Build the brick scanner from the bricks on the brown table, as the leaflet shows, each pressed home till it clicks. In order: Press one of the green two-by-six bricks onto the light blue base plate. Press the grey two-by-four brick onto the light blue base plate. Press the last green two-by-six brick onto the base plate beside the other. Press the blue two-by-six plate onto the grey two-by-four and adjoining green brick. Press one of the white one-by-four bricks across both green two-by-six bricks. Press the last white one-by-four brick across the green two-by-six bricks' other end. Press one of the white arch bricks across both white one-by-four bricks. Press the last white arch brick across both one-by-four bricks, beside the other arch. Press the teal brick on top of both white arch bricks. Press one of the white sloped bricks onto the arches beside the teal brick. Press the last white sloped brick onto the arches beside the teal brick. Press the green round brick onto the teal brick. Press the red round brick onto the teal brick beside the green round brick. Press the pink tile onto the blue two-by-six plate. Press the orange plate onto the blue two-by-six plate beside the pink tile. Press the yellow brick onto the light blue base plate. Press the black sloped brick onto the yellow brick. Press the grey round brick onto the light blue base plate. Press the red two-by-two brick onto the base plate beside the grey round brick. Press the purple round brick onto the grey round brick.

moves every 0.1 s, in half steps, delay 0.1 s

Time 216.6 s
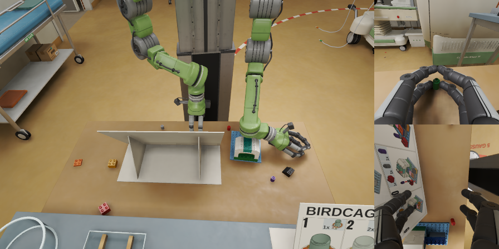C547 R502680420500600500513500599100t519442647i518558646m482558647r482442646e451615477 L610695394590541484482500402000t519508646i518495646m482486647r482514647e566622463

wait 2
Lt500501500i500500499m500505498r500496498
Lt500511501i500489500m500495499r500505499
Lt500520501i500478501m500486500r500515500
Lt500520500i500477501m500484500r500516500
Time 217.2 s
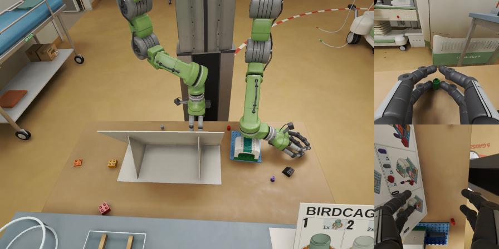C547 R502680420500600500513500599100t519442647i518558646m482558647r482442646e451615477 L610695394590541484482500402009t519514647i518489646m482484646r482516646e566622463

hold
Lt500505500r500506500
hold
hold
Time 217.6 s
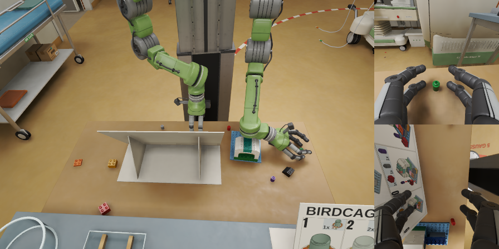C547 R502680420500600500513500599100t519442647i518558646m482558647r482442646e451615477 L610695394590541484482500402045t519531647i518470647m482469647r482530647e566622463

hold
L502494501
L503490502
L502482504
L500478503
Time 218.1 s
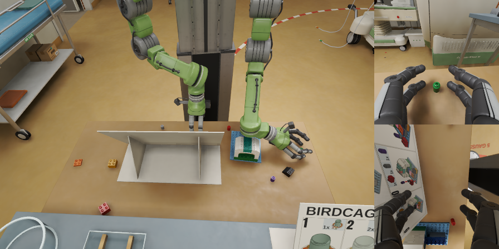C547 R502680420500600500513500599100t519442647i518558646m482558647r482442646e451615477 L610694394590541484482500402045t519531647i518470647m482469647r482531647e566622464

L500474500
L500472500500500503500
L504470501504500521500
L510468500508498539500
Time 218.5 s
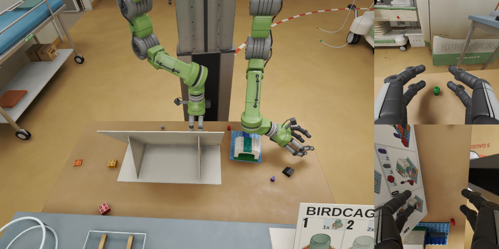C547 R502680420500600500513500599100t519442647i518558646m482558647r482442646e451615477 L610689394589543484482500402045t519531647i518470647m482469647r482531647e566621467

L511468499510500549500
L511470499511500551500
L510474497509500553500
L510476497508500552500
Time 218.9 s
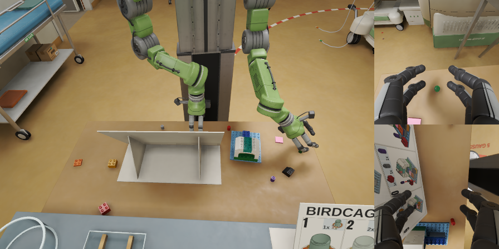C547 R502680420500600500513500599100t519442647i518558646m482558647r482442646e451615477 L612684394568572488482501402045t519531647i518470647m482469647r482531647e565617475

L510482497509500550500
L511488499511500551500
L511492496511500551500
L510496497511500551500
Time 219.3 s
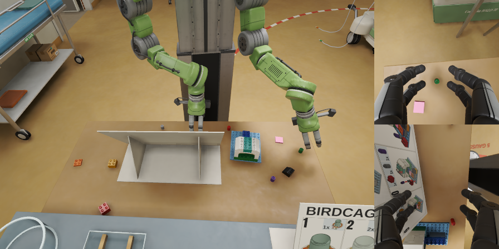C547 R502680420500600500513500599100t519442647i518558646m482558647r482442646e451615477 L613681394537593493482500402045t519531647i518470647m482469647r482531647e561615470

L508502499511500551500
L508504499509502550500
L506502499505502532500
L502500501503500512500
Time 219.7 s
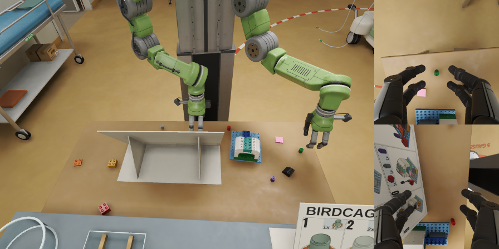C547 R502680420500600500513500599100t519442647i518558646m482558647r482442646e451615477 L614681393502600499482500402045t519531647i518470647m482469647r482531647e567614457

hold
hold
hold
hold
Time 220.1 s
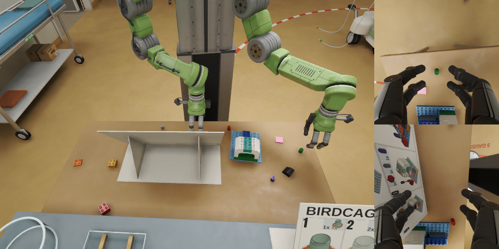C547 R502680420500600500513500599100t519442647i518558646m482558647r482442646e451615477 L614682393500600500482500402045t519531647i518470647m482469647r482531647e569614455

L485508503
L468516505500502500500
L457524510500504500500
L456526511500506500500
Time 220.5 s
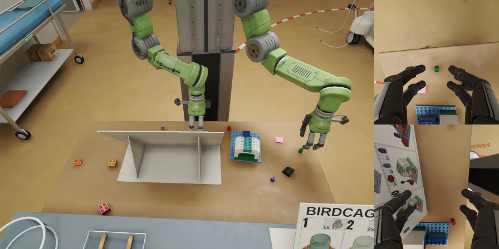C547 R502680420500600500513500599100t519442647i518558646m482558647r482442646e451615477 L610684394500600500481500402045t519531647i518470647m482469647r482531647e567614457

L467526510
L481524505
hold
L498504499
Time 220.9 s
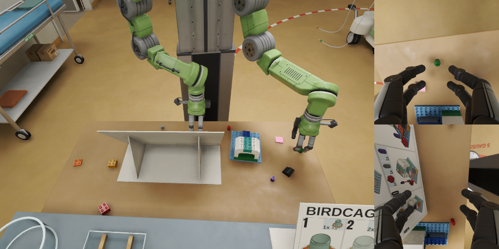C547 R502680420500600500513500599100t519442647i518558646m482558647r482442646e451615477 L604689395500600500479500402045t519531647i518470647m482469647r482531647e565615460

L500500500
hold
hold
L500520500t500495500i500505500m500505500r500495500
L501538498498500499500
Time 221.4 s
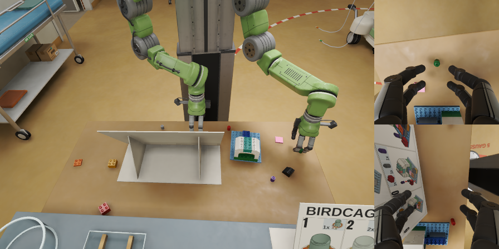C547 R502680420500600500513500599100t519442647i518558646m482558647r482442646e451615477 L604689395500600500479500402045t519531647i518470647m482469647r482531647e565615460

L501542498t500495500i500505500m500505500r500495500
L500530500t500495500i500505500m500505500r500495500
L499516502t500495500i500505500m500505500r500495500
L500504500t500495500i500505500m500505500r500495500
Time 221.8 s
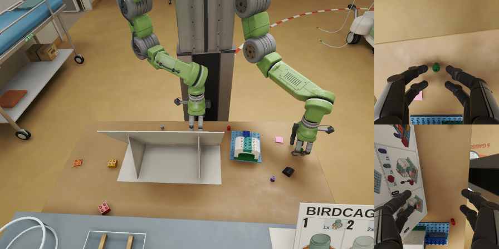C547 R502680420500600500513500599100t519442647i518558646m482558647r482442646e451615477 L604697395500600500479500402033t519524647i518475647m482475647r482525647e566617459

Lt500495500i500505500m500505500r500495500
Lt500495500i500505500m500505500r500495500
Lt500495500i500505500m500505500r500495500
Lt500495500i500505500m500505500r500495500
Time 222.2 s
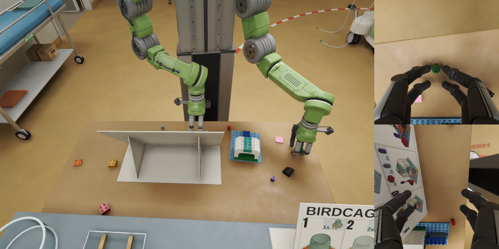C547 R502680420500600500513500599100t519442647i518558646m482558647r482442646e451615477 L604698395500600500479500402020t519518647i518481647m482481647r482519647e566617459

Lt500495500i500505500m500505500r500495500
Lt500495500i500506500m500505500r500495500
Lt500500499i500501500m500505500r500495500
Lt500500499i500500499m500505500r500495500
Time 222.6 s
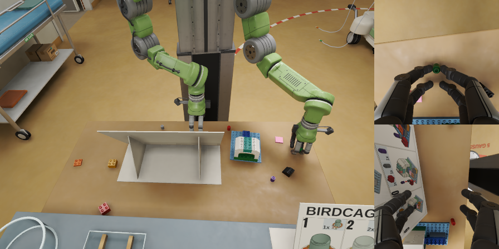C547 R502680420500600500513500599100t519442647i518558646m482558647r482442646e451615477 L604698395500600500479500402012t519513647i518485648m482487647r482513647e566617459

Lm500506500r500495500
Lm500506500r500495500
Lt500498499i500505498m500503498r500497498
Lt500492497i500512496m500509495r500491495
